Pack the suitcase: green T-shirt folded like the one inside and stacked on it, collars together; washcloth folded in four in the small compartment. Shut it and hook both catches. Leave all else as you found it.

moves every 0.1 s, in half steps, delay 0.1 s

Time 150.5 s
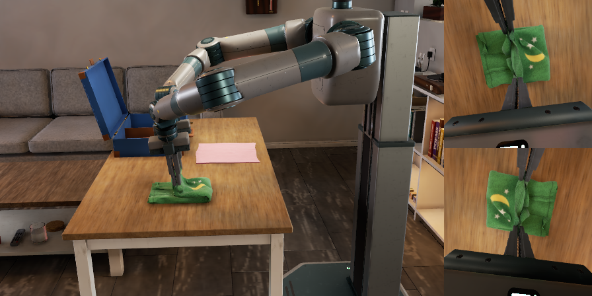C518 R454658666511598486401511498004e487562745 L455657632511598514599489501004e495561557

R460518501500500494500 L458520501500500494500
R462522503 L460522499500500494500
R466526502500500496500 L464526501
R466528502500500496500 L466528500500500496500
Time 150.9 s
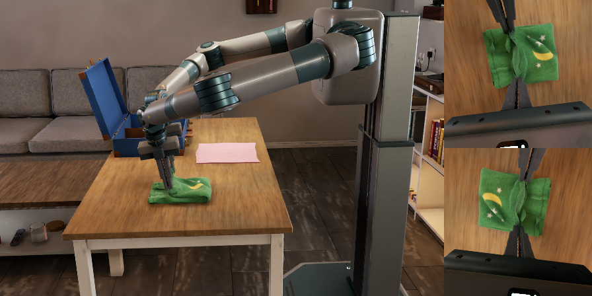C518 R448661666515598486401514498004e487566740 L448661632514598514599485501004e493565563

R466530502 L466530502
R468532502500500496500 L466532500498500496500
R470530502 L468530502
R478520500 L476520502
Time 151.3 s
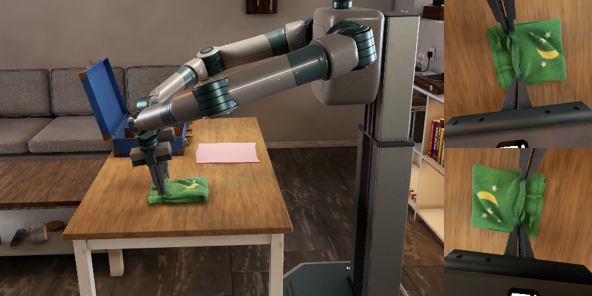C518 R442666666517597486401517498004e487570734 L443666632517598514598483501004e492569569

L488510500500500500500
L496502500
hold
hold
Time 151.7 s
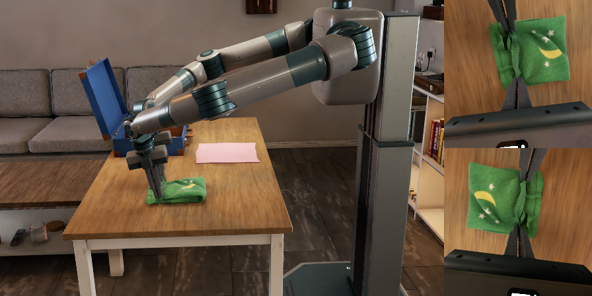C518 R440668666517597486402517498004e487572730 L440668632517597514598482501004e492571573

hold
hold
R496498502 L496498500500500502500
R492498502500500504512 L488498500500500504512
R486498502 L482498500e494500522
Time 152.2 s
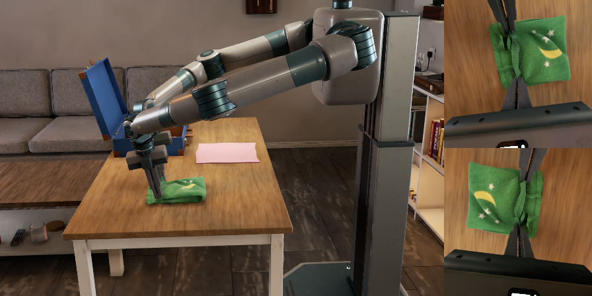C518 R439668666517597486401517498005e487572730 L440668632517598514598483501004e492571574

R482498502500500504515 L480498500500500504524e494496522
R480498500500500504500 L480498500500500504500e494500524
R480498500500500504515 L480498500500500504516
R480498500 L480500500500500504500
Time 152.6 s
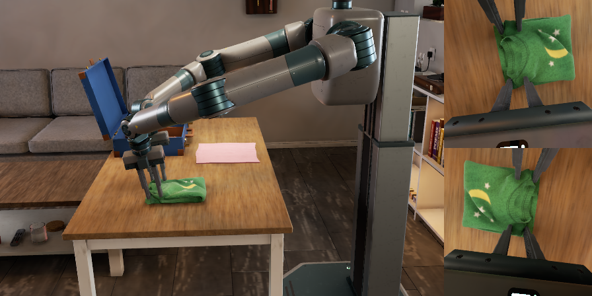C518 R436668666515598486401515498044e487573728 L436668632515598514599485501044e491571575

R480498500500500504516 L480500500500500504515
R480498500500500504500 L480498500
R482498500 L480498502500500504500
R486498502500500504500
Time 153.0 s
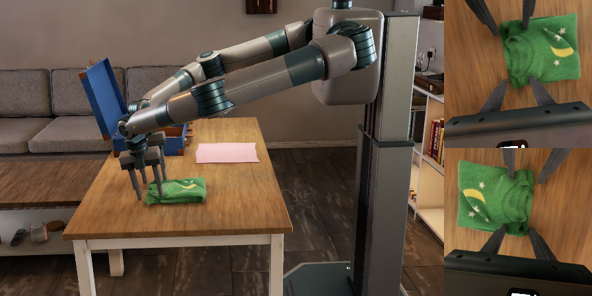C518 R432669666514598486401513498062e487573725 L433669632513598514599486501061e491571578

R494498500
hold
hold
hold
hold
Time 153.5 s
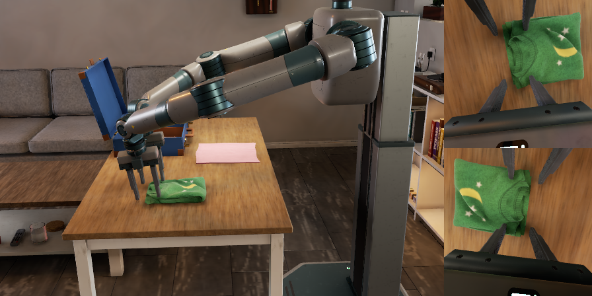C518 R431669666512598486401512498062e487573724 L431669632512598514599487501061e490572579

hold
hold
hold
R504496500
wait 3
R502502502 L502502500
R502506502 L502506500
R504510502502500500500e500506478 L502510500
R504512502 L502512500
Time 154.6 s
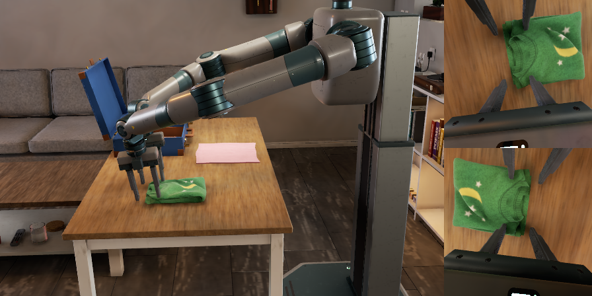C518 R431669666512598486401512498062e487573724 L431669632512598514599487501061e490572579

R504512502 L502512500
R504512502 L502512498
R504512502 L502512500
R502512502 L502512500498500502500
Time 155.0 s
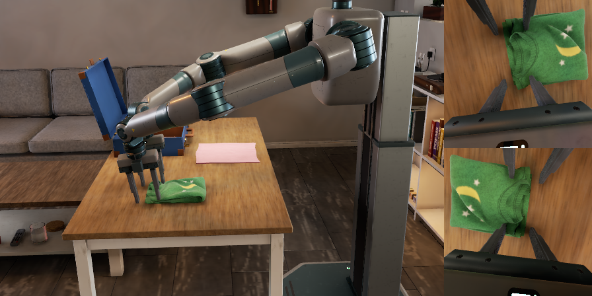C518 R431671666512598486401512498062e487574723 L431672632512598514599487501061e491573580

L502508500
hold
hold
hold
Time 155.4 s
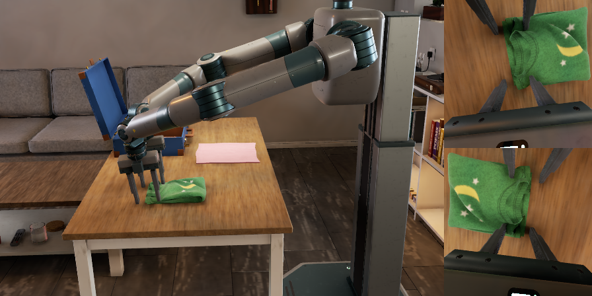C518 R431672666512598486401512498062e488575722 L431672632511598514599488501061e491574581

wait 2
R508504500 L506504500
R512504500500500500491 L510504500500500498492
R514504500 L514504500
R516502500500500498492 L516504500500500498482
R516502500 L516504500
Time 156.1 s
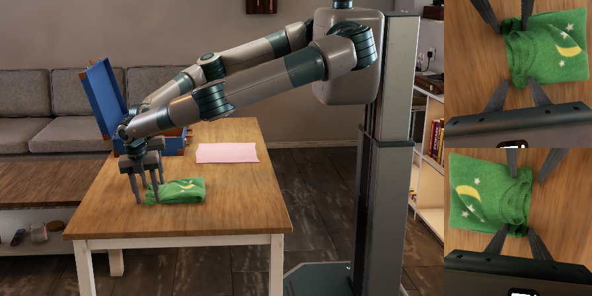C518 R431672666512598487401512498053e487575723 L431672632512598514599488501053e491574581

R516502502500500500490 L516504500500500500490
R516502502 L516504500
R514504502500500500492 L516504500500500500492
R514504500 L516504498
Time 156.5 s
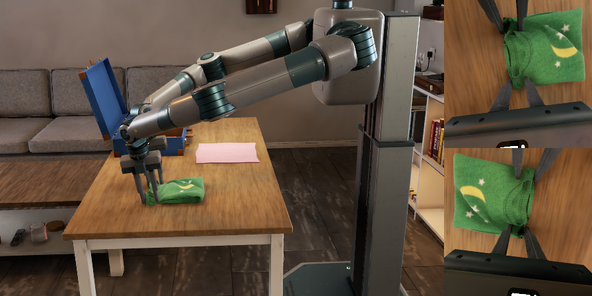C518 R433672666512598487401512498034e487574725 L433672632512598514599488501034e491574579

R514506500500500500490 L514506498500500500490
R516504500 L514506498
R514506502500500500491 L514508498500500500491
R516506502 L516508500
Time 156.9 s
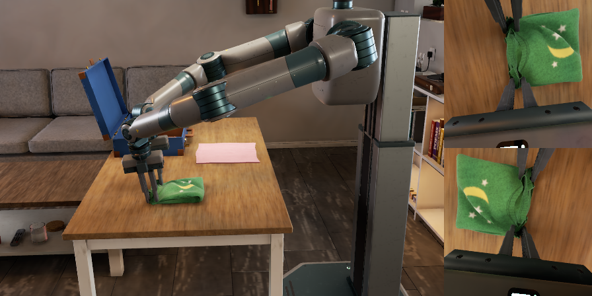C518 R435672666512598487401512498017e488574726 L435672632512598514599488501017e491574577

R516508502500500500495 L514508500500500500495
R514508502500500500495 L514508500500500500495
R510508504500500500495
hold
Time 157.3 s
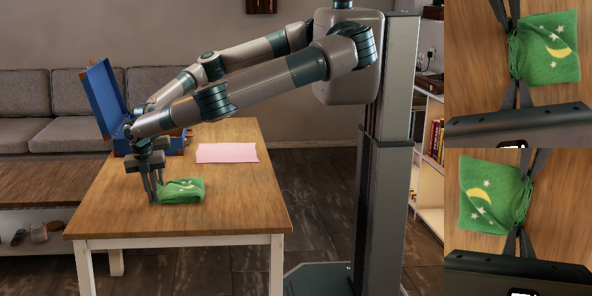C518 R436672666512598486401512498009e488574728 L436672632512598514599488501008e492573575

hold
hold
L506508498
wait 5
R508484504502500502500 L510486498498500500500e498486496
R512462504 L514462498498500502500
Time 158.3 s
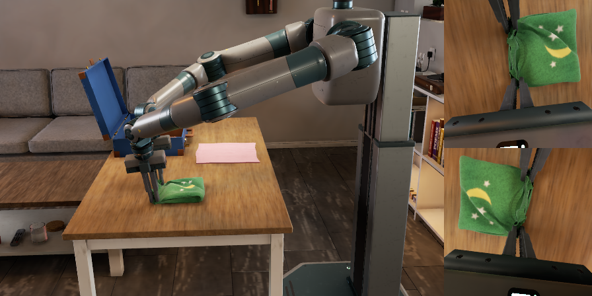C518 R437672666512598486401512498008e488574729 L436672632511598514599488501008e492573575

R514440504502500504500e492454530 L518440498498500504500
R516428502502500506500 L518426500500500506500
R522426500500500506500 L524426500500500506500
R528430500500500508500 L528430502500500508500
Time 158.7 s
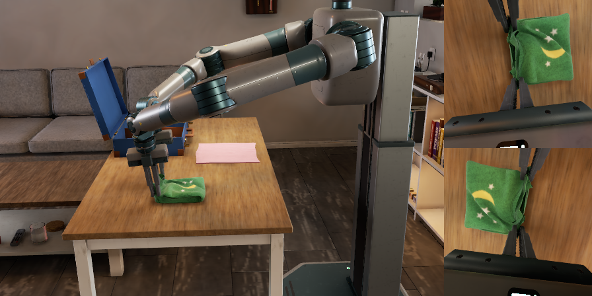C518 R438665666510599487400510498008e487568734 L438665632509599513600490502008e492567570

R532436500500500506500 L532436500500500508500
R532438502500500506500 L534438502500500508500
R532438502500500506500 L534438500500500506500e506458466
R534438502500500508500e502456532 L534438500500500506500e506460468
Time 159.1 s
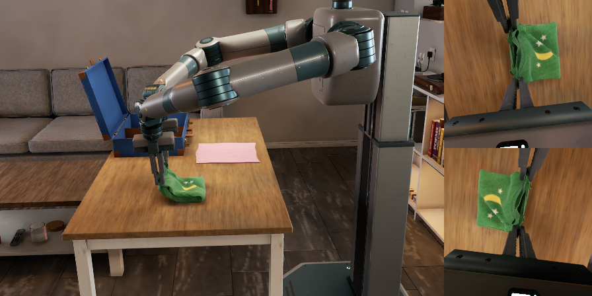C518 R442655666506599487400506498008e486560741 L443655632505599513600495502008e493561562

R534438500500500508500e502454530 L534438500500500506500e506458472
R536440503500500508500e502458526 L534440500500500508500
R538440501500500508500e504462526 L536440501500500508500
R538442503500500508500e504462524 L540442503500500508500
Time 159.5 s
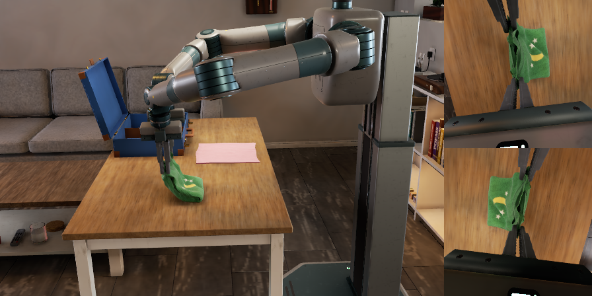C518 R447645666501599487400501498008e486553746 L447645632501599513600499502008e494553556

R540442501500500508500e504460522 L540442503500500508500
R542444501500500508500 L542444503500502508500
R542442501500500508500 L542444501500500508500
R542442501500500508500 L542444501500500508500
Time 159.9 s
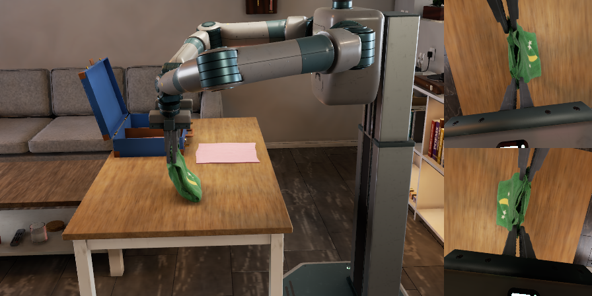C518 R453637666496599487400496499008e487546751 L453636633496599513600504502008e496547552

R542442501500500510500 L542442501500500510500
R540442503500500510500 L540442501500500510500
R534438502500500510500 L534436502500502510500
R526432502500500510500 L526432502500500508500
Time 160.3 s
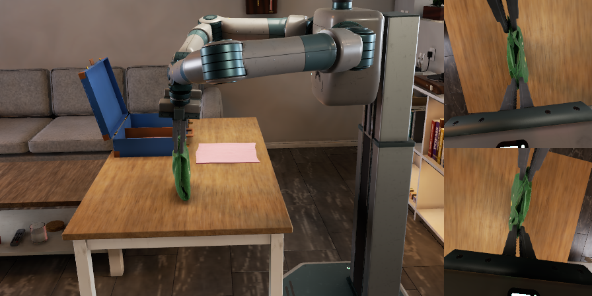C518 R459628666491599486400491499008e489540755 L460628632490599513600509502008e499542547

R518428500500500508500e508452510 L518426502500500508500e508454488
R516424500500500508500 L516424500500500508500
R514422500500500508500 L514424500500500510500
R514422500500500510500 L514424500500500510500
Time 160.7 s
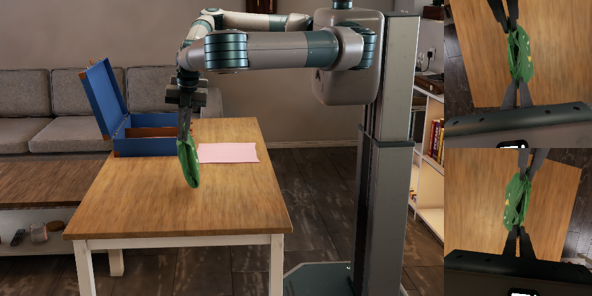C518 R462617666486598486401486499008e490533757 L463617633486598514599514502008e500535545

R514424500500500510500 L514424502500500510500
R514428500500500510500 L514426502498500508500
R510446500 L512446502
hold
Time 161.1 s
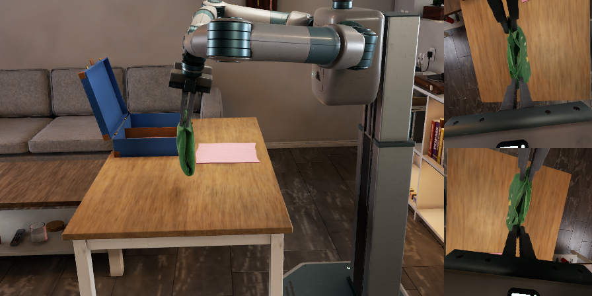C518 R464605666481597486402481499008e491525758 L465605633480597513598519502008e502528543

L504486500500500502500
hold
hold
hold
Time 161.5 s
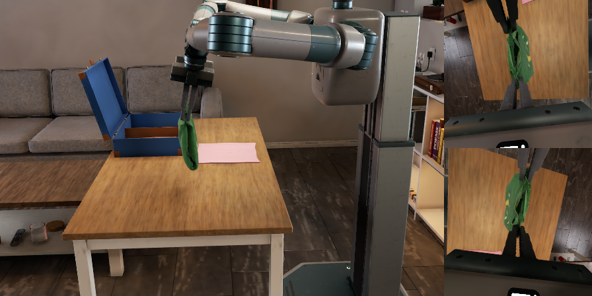C518 R465601666480597486402480499008e492523758 L465601633479597513598521502008e503526543

hold
R504498502
hold
hold
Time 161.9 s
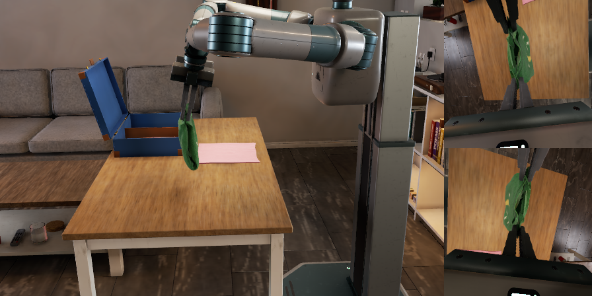C518 R465601666480597486402480499008e492523759 L465601633479597513598521502008e503526543

hold
hold
hold
hold
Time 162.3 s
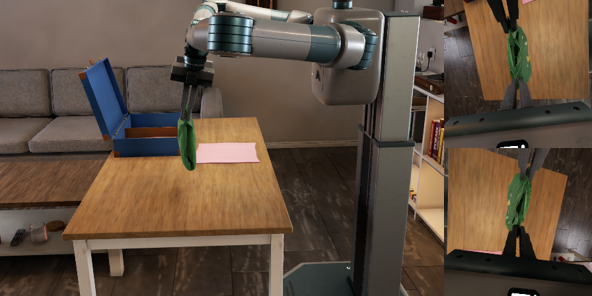C518 R465601666480597486402480499008e492523759 L465601633479597513598521502008e503526543

B501496500
B502490500
B504482500
B505474500
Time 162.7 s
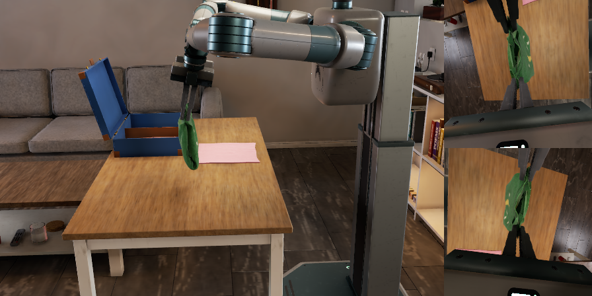C518 R465601667480597486402480499008e492523760 L465601634479597513598521502008e502526545

B507467500
L502498506 B508460500
B509454500
B510448500
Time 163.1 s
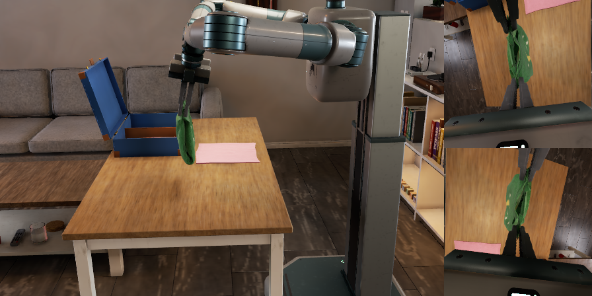C518 R462601682480597486402480499008e489523774 L462601648479597513598521502008e499526559

B512443500
B513439500
B513435499
B514432499
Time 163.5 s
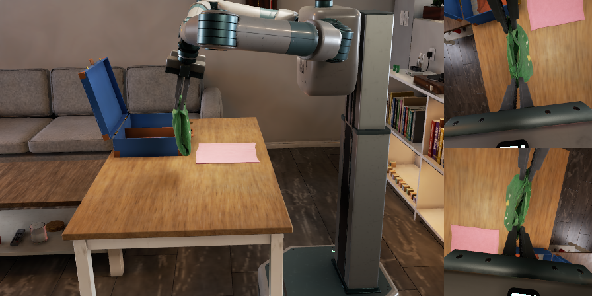C518 R456601706480597486402480499008e483523798 L457601672479597513598521502008e494526582

B515431500
B515430500
B514430500
B514431500
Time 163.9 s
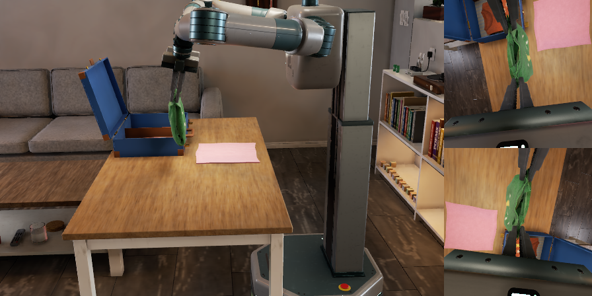C518 R450601736480597486402480499008e477523828 L450601702479597513598521502008e487526612

B514433500
B513436500
B512439500
B511443499
